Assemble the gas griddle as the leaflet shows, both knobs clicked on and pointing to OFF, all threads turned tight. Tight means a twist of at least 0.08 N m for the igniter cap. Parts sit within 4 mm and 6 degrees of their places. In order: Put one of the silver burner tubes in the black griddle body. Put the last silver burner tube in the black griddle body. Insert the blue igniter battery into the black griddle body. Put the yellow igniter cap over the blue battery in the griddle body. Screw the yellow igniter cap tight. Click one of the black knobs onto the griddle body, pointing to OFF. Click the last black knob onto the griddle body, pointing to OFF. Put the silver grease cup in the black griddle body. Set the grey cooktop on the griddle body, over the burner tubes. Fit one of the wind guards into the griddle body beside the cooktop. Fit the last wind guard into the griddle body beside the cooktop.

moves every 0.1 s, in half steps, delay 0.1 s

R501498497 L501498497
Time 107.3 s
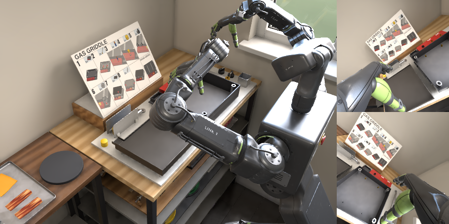C539 R562673583500600500418501557096t515488623i521606624m504606625r487607622l472604602e644665583 L521683513500600501582501443096t515512623i521394624m504394625r487393622l472396602e501651434

R499498496
R497500492497500502500
R491502484491498504500
R487504477485498506500
R480506468480498509500e502498499
R475506461474500511500e506496498
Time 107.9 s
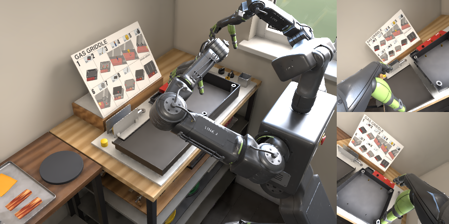C539 R560674580498600493418502557096t515488623i521606624m504606625r487607622l472604602e644666583 L521683513500600500582500443096t515512623i521394624m504394625r487393622l472396602e501651434

R473506453465500512500e503502501
R468504447456502514500e501506502
R465500442450504515500e503504501
R463492436441506517500e503504501
R464480435433510515500e503504501
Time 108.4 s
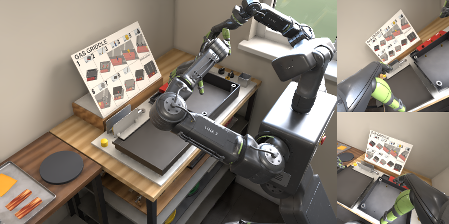C539 R551676566485590458417512555096t515488623i521606624m504606625r487607622l472604602e644666583 L521683513500600501582500443096t515512623i521394624m504394625r487393622l472396602e501651434

R464470437426514512500e503504501
R462460446418518511500e503506501
R460450460409522509500e503506501
R458442478404528506500e503504501
R457436501399532502500e506506501
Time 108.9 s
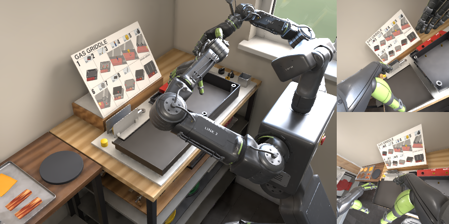C539 R539665550467536413422542547096t515488623i521606624m504606625r487607622l472604602e645667583 L521683513500600500582500443096t515512623i521394624m504394625r487393622l472396602e501651434

R456436528392534499500e501508502
R457446557387538495500e503506501
R459460585382542492500e503506501
R463480611380546488500e506510501
R469506631380548488500e503506501
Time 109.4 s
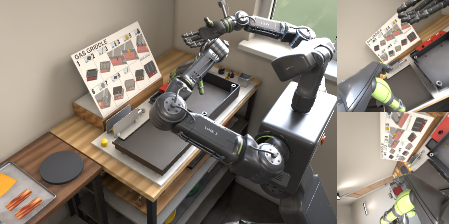C539 R525647563437451440435575508096t515488623i521606624m504606625r487607622l472604602e646669583 L521683513500600500582500443096t515512623i521394624m504394625r487393622l472396602e501651434

R480534643380550488500
R493556648379552487500
R508568638378552489500
R522570623378552497500
R528566600380550503500
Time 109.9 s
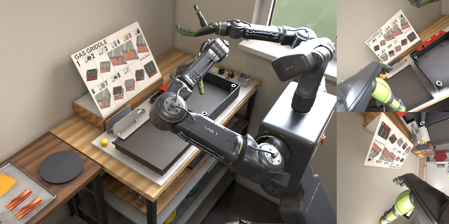C539 R521658606426449544432559455096t515488623i521606624m504606625r487607622l472604602e647670583 L521683513500600500582500443096t515512623i521394624m504394625r487393622l472396602e501651434

R532560575384548508500
R534554549387546513500
R532552529391544515500
R530552508397544513500
R528550491405542510500
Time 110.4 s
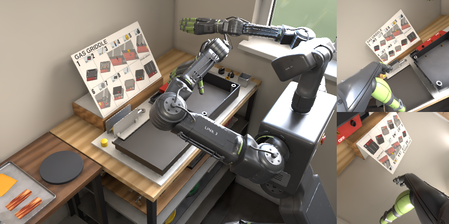C539 R532678628461526588408497460096t515488623i521606624m504606625r487607622l472604602e646670584 L521683513500600501582500443096t515512623i521394624m504394625r487393622l472396602e501651434

R528546481412540510500
R529544475418538508500
R532544476425538504500
R536542482431538499500
R544544489437540497500
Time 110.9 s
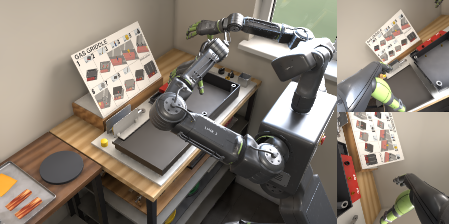C539 R541695622485585550404476511096t515488623i521606624m504606625r487607622l472604602e645670584 L521683513500600501582500443096t515512623i521394624m504394625r487393622l472396602e501651434

R548544499446538496500
R548540506457534494500
R545534508467528494500
R535526505475522495500
R523516501485514496500
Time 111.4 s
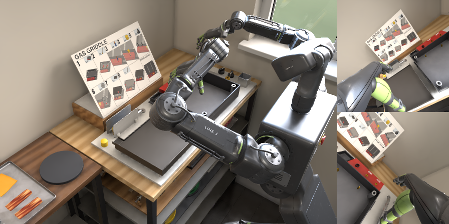C539 R553707621498600507414495551096t515488623i521606624m504606625r487607622l472604602e647672584 L521683513500600500582500443096t515512623i521394624m504394625r487393622l472396602e501651434

R510506500493506497500
hold
hold
hold
hold
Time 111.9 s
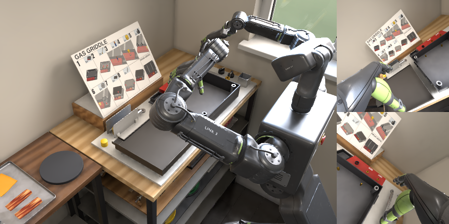C539 R557710622500600500418500557096t515488623i521606624m504606625r487607622l472604602e648673584 L521683513500600500582500443096t515512623i521394624m504394625r487393622l472396602e501651434

hold
R501496494
R503494493
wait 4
Rr500497501
Ri501500500m501500500r500476499l501488505
Ri502500500m502500500r501442481l505457504
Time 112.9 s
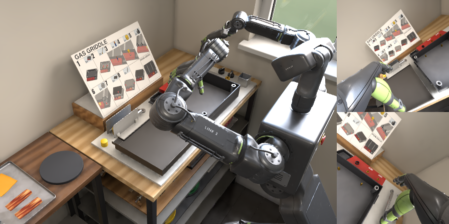C539 R557710621500600500418500557096t515488623i521606624m504606625r487606622l472604602e648673584 L521683513500600500582500443096t515512623i521394624m504394625r487393622l472396602e501651434

Ri502500500r502441455l507438480
Rr503465451l505452456
Rl503480459
hold
Rl500502494
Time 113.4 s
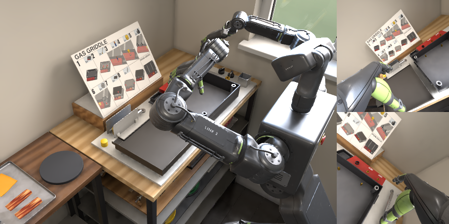C539 R557710621500600500418500557096t515488623i523606624m506606625r490540572l479537568e648673584 L521683513500600500582500443096t515512623i521394624m504394625r487393622l472396602e501651434

R501500497500504500500t500502500i500497501m500499500r500500496l500501496
R502508503503518501500t500513503i500491503m500493501
R507518510506532501500t500505501i500493501m500495500
R510528515506546501500t500504501i500496500m500496500
R511534519506556501500t500502500i501494499m500491500
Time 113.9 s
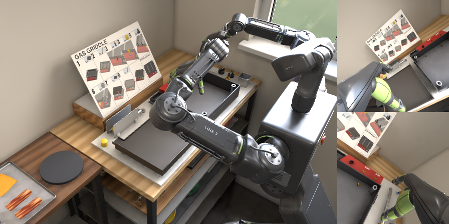C539 R557712623500600502426499567089t515496625i523598627m506601626r490540567l479539560e648673584 L521683513500600500582500443096t515512623i521394624m504394625r487393622l472396602e501651434

R509536520506558501500t500503500i501497498m500496500
R509536520508560502500t500510500i500497498m500490500
R510536522508562502500t500509500i500494499m501496500
R510538522508562502500t500509500i500490500m501489500e455502505
R510538522508562502500t500509500i500490500m500490500e446498503
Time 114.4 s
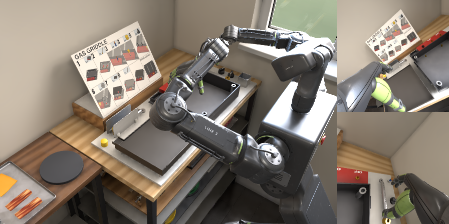C539 R560723629502600508472493596071t515504625i524590626m506591626r490540567l479539560e642675585 L521683513500600500582500443096t515512623i521394624m504394625r487393622l472396602e501651434

R510536522508560502500t500508500i500490500m500488500
R510536522506560501500t500508500i500495500m500494500
R510538522506560501500t500508500i500489500m500489500
R510538522508560502500t500509500i500494500m500494500
R508536519508554502500t500510499i500494499m500494499
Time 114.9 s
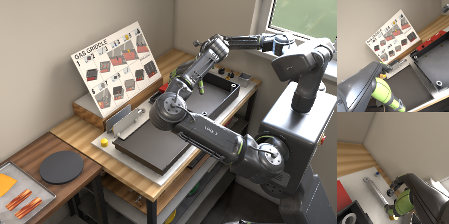C539 R564734637507599512529486595044t515517625i524575626m506576626r490540567l479539560e627677585 L521683513500600500582500443096t515512623i521394624m504394625r487393622l472396602e501651434

R506536513506540501500t500505499i500495499m500494499
R506532505503526501500t500503499i500498500m500498499
R504516502t501516496i499492499m500492498r500501498l500500498
R502502499t500501500i500501500m500499500r500501499l500500499
Rt501517495i499491498m499491497r500501498l500500499
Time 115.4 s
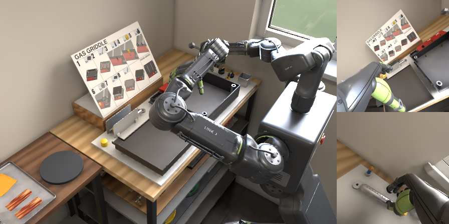C539 R565743640510599514558483579023t515529623i523566625m506567624r490540566l479539559e615683584 L521683513500600500582500443096t515512623i521394624m504394625r487393622l472396602e501651434

Rt499494502i501502501m500502501r500500501l500500501
hold
hold
hold
R501520494501500497500
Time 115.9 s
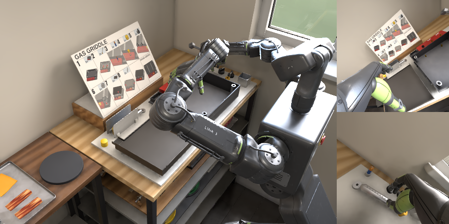C539 R565743641510599514558483580023t515528624i524566625m506567625r490540566l478539560e615683584 L521683513500600500582500443096t515512623i521394624m504394625r487393622l472396602e501651434

R501542494e481516496
R501544494501500497500
R501532497
R502516499
R501502497
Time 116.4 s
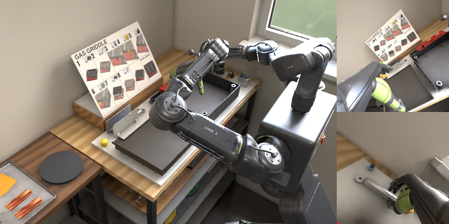C539 R565752640512598514558482580024t515527624i524566626m506567625r490540566l478539560e612687583 L521683513500600500582500443096t515512623i521394624m504394625r487393622l472396602e501651434

hold
Rt500506500i500494500m500496500
hold
Rt500506500i500494500m500495500
Rt501502499i499497499m500499500
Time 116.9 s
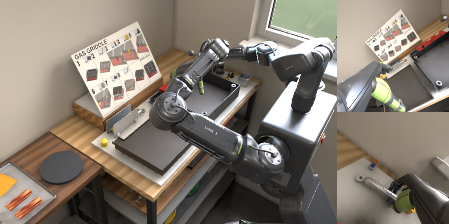C539 R565753640512598514558482580019t515530625i524564626m506564625r490540566l478539560e612687583 L521683513500600500582500443096t515512623i521394624m504394625r487393622l472396602e501651434

Rt501508497i499495498m500498499r500500499l501500499
Rt502514496i498493498m500496498r500500497l501500497
Rt502517495i499492497m499494497
R502496496r500500497l501500497
Rr500500497l501500497
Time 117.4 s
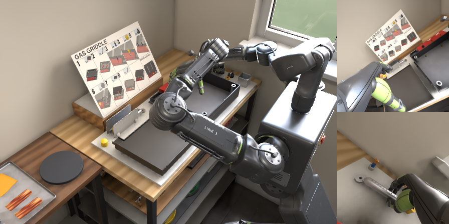C539 R565753640512598514558482580017t515531624i524563626m506563625r490540563l479539557e612687583 L521683513500600500582500443096t515512623i521394624m504394625r487393622l472396602e501651434

Rt502515496r500500497
Rr500500497l500500498
hold
Rr500501497l500501498
R501482497
R501460497
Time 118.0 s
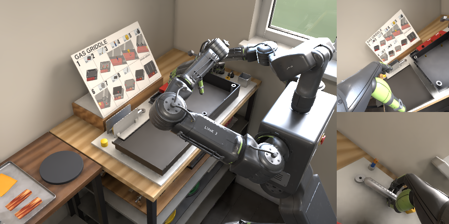C539 R566753640512598514558482580017t515531624i524563625m506563625r491540559l479539553e613687583 L521683513500600500582500443096t515512623i521394624m504394625r487393622l472396602e501651434

R499432496500496500500r499501499l500501499
R498406490500490500500
R494396477500480500500e532448504
R489400466500464500500t501515495i498492498m500495498r500501499l500501499
R484420455498450501500
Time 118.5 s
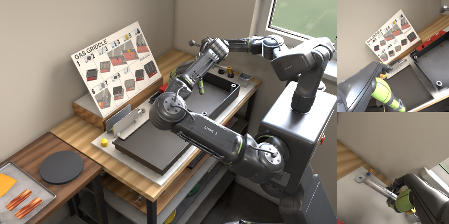C539 R565734638511598515551482584017t515531625i524563625m506563625r490542557l479541552e618678584 L521683513500600500582500443096t515512623i521394624m504394625r487393622l472396602e501651434

R482448449497444499500
R479470449500440500500
R479486449498438501500
R479492449497438499500
R478494447497440499500e545500498
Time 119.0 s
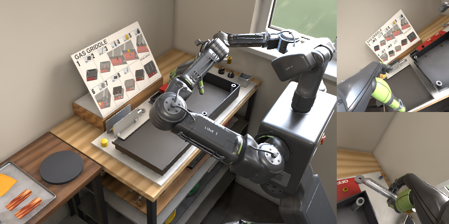C539 R559722626502599517501483599017t514531624i524563626m506564625r490542556l478542551e634674585 L521683513500600500582500443096t515512623i521394624m504394625r487393622l472396602e501651434

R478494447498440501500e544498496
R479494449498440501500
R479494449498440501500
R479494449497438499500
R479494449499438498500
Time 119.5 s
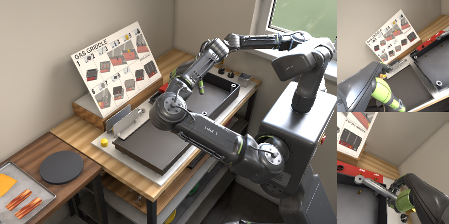C539 R552721612493599514446485583017t514531624i524563626m506564625r490542556l478542551e646675585 L521683513500600500582500443096t515512623i521394624m504394625r487393622l472396602e501651434

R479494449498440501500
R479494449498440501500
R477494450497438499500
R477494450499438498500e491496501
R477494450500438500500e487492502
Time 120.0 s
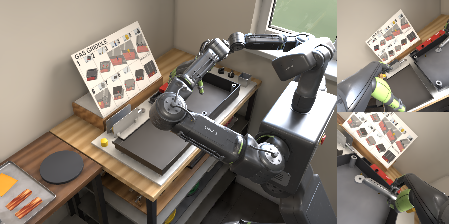C539 R546721598488599506409487539017t514531624i524563626m506564625r490542556l478542551e650676584 L521683513500600500582500443096t515512623i521394624m504394625r487393622l472396602e501651434

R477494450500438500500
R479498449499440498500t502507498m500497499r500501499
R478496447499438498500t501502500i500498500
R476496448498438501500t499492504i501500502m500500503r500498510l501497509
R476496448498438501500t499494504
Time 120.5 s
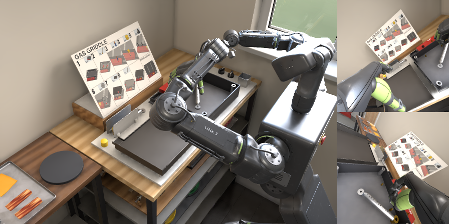C539 R539720585488599498402488482000t516545621i523556624m506558623r490543556l478542551e643676585 L521683513500600500582500443096t515512623i521394624m504394625r487393622l472396602e501651434

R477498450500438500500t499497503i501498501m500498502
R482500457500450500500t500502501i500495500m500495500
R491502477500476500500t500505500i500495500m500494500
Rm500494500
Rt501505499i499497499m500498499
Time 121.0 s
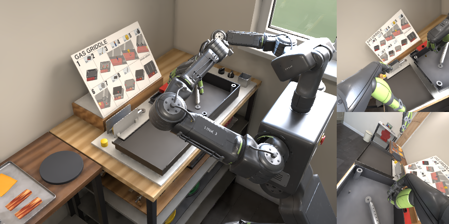C539 R534720574490599491420487441000t515541625i524552626m506554626r490541566l479539560e630679586 L520683513500600500582500443096t515512623i521394624m504394625r487393622l472396602e501651434

R503498501500504500500t501506498i499496498m500499498r500500499l500500499
R503498508501512497500t501502499i500499499m500501499
R505506521504526495500t500495500i500506500m500505500r500499500l500501500
R508528536504542492500t500489500i500511500m500509500r500500501l500500501
R512546545505552489500t500491500i500508500m500507500r500500501
